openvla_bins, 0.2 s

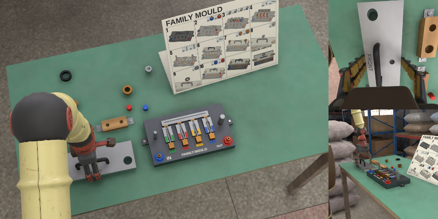R -243 180 1462, -1 41 91, -21 -89 40, 99. Base. Camera 1433, 1 -41 -91

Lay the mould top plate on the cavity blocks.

129 121 115 127 128 128 173 128 128 128
